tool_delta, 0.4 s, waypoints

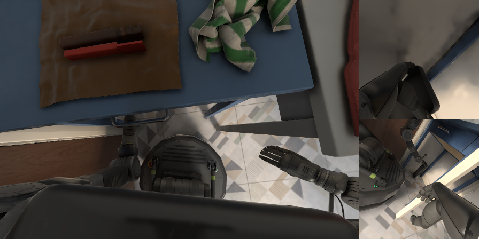R 351 532 -129, -19 98 10, -87 -21 45, 50, tips 15 14 124, 21 79 125, 4 79 125, -13 79 122, -27 82 110. L -374 667 296, 9 32 94, 99 1 -10, 96, tips 14 26 116, 22 -117 117, 5 -116 120, -12 -115 117, -29 -110 98. Base. Head 5 55. Camera 970, -5 100 8, 100 5 0

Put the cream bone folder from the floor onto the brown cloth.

R500499501500500501500t500500500i500500500m500500500r500500500l500500500 L494512482500500500500t496482506i500521507m500514502r500513504l500500500 B500500500
